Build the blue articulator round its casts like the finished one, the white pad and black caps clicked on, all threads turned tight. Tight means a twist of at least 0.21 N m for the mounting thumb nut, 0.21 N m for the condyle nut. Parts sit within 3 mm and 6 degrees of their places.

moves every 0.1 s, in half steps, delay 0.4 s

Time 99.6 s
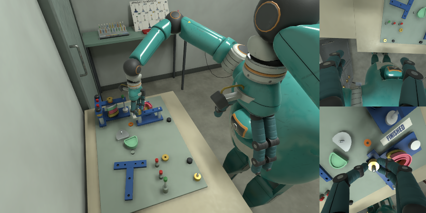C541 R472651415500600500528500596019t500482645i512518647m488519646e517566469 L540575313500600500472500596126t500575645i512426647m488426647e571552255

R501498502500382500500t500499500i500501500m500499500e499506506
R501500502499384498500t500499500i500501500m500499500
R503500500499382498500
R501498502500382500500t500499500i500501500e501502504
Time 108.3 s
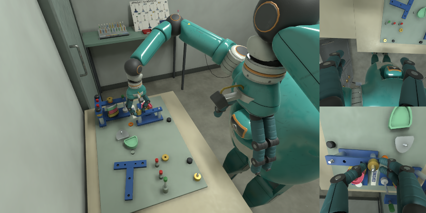C541 R473651416500600499414499448028t500477646i512522647m488522647e518570471 L540575313500600500472500596126t500575645i512426647m488426647e570553255

R498500501500388500500
R499500498500386500500
R497502500500386500500
R497500500500386500500
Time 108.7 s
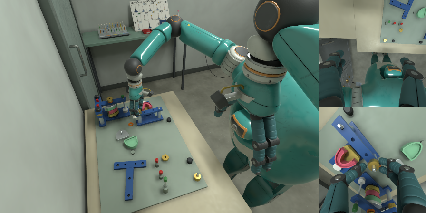C541 R472651416500600499480499402028t500477646i512522647m488522647e518571472 L540575313500600500472500596126t500575645i512426647m488426647e570553255

R497500500500388500500e500498500
R499500498498396501500
R499500498498434501500
R501500502501474502500
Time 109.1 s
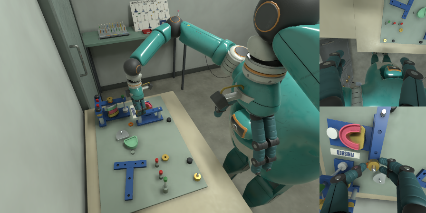C541 R472651416500600499560499420028t500477646i512522647m488522647e517572472 L540575313500600500472500596126t500575645i512426647m488426647e570553255

hold
hold
Rt500504500i500495500m500495500
Rt500505500i500494500m500494500
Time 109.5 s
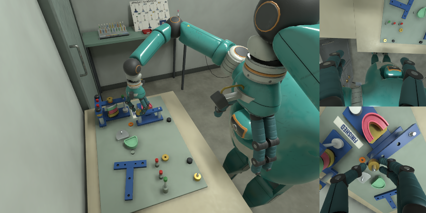C541 R472651416500600499595500468028t500477646i512522647m488522647e517573472 L540575313500600500472500596126t500575645i512426647m488426647e570553255

Rt500505500i500494500m500494500
Rt500505500i500494499m500499499
Rt500503499i500497499m500496499
Rt500508497i500493497m500492497
R500500500500508500500t500509496i500492497m500490497
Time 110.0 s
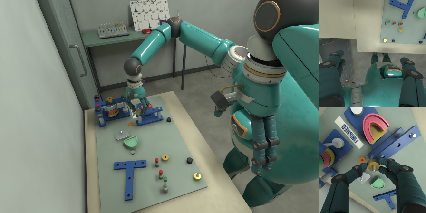C541 R472651416500600500595500468023t500479646i512519647m488520647e517573472 L540575313500600500472500596126t500575645i512426647m488426647e570553255

R500500500500550500500
R502500499500594500500t500509496m500490497
R502500499500616500500t500509497i500492497e499490496
R502500499500618500500
R502500499500620500500
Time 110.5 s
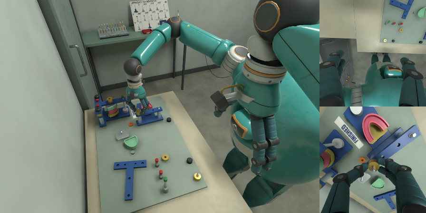C541 R472651416500600500594500466019t500482645i512517647m488519647e517573472 L540575313500600500472500596126t500575645i512426647m488426647e570553255

R502500499500620500500i500493498
R502500499499620498500m500492498e500490497
R502500499500620500500
R502500499500620500500
